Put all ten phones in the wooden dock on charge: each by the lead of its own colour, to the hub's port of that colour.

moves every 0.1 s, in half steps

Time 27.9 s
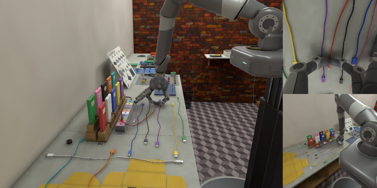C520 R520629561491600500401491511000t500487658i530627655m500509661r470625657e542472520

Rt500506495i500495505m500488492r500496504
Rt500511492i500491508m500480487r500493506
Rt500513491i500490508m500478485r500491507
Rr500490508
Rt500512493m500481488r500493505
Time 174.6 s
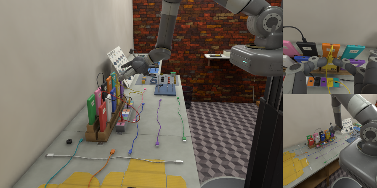C520 R469581548416553510511498599014t500480658i530622659m500518660r470625657e545456502

R592476517512480493500m500499500e527466517
R601482528515470489500e527472532
R607490541518462486500e523484542
R609502546519456483500e515496546
R606512550517454479500e508508544
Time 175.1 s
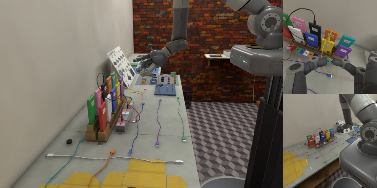C520 R497578556421561495481483597013t500480658i530622659m500517660r470625657e551450510

R601524552515454474500e498522540
R597534554516452471500e487536536
R594542555519450468500e478548529
R589550555521450467500e469558520
R583554551523452466500
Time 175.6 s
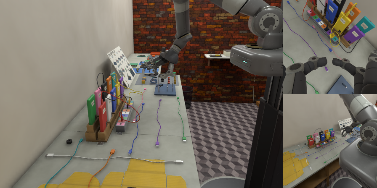C520 R524588570447581477436479574013t500480658i530622659m500517660r470625657e547460519

R580560550525452467500
R575562548528452468500
R574562544530452469500e458578473
R570564542534452472500e457582462
R566564537536454478500e460588458
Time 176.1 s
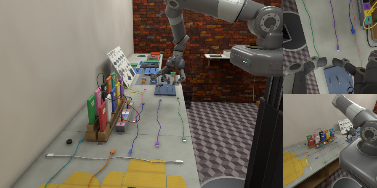C520 R546605583482597484406487533013t500480658i530622659m500517660r470625657e537480516

R557560530531462482500
R543552523525470487500
R525540513516482491500
R513526505509492496500
R505514502
